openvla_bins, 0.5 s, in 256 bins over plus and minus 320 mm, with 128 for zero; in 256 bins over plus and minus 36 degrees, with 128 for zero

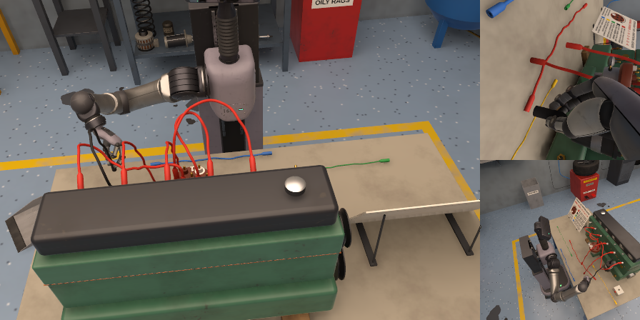R -400 8 1350, -13 96 25, 98 16 -8, 8, tips 10 34 104, 18 54 106, 3 54 106, -9 32 50. Base. Camera 1102, -4 -69 -72

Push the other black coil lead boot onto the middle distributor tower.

134 96 98 124 135 134 0 128 126 128 128 128 128 128 129 128 128 128 128 128 128 128
